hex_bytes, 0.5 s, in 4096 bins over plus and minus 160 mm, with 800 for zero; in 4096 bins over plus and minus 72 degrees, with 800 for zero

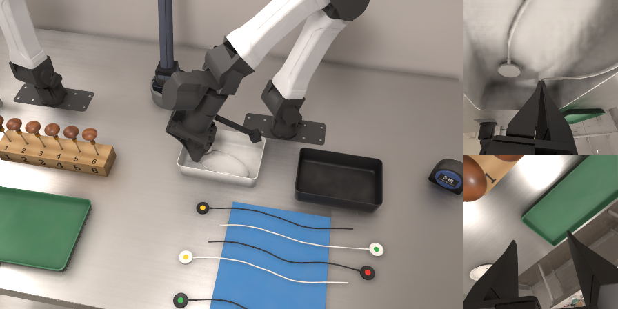R -532 698 513, 10 92 -38, 79 -31 -53, 75. L -83 787 572, -45 89 -10, -12 -17 -98, 2. Camera 814, -1 81 59, 100 1 0

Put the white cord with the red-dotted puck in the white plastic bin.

80080080080080080000083782080A80781980AC65
